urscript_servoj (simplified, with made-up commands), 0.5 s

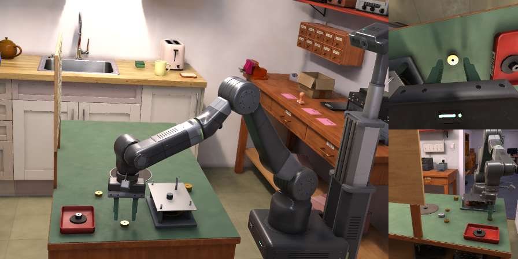R joints -20 49 61 0 70 -69, 660 144 37, 0 0 -100, 100 -2 0, 42. Torso joints 410. Base. Camera 733 1509 798, -18 -93 -32, -98 15 10
servoj([-0.3409, 0.8504, 1.0689, -0.0011, 1.2206, -1.2127])
rq_move(157)
set_torso([0.410])
set_base([0.000, 0.000, 0.0000])

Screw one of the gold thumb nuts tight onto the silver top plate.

servoj([-0.3408, 0.8727, 1.0907, -0.0012, 1.1765, -1.2114])
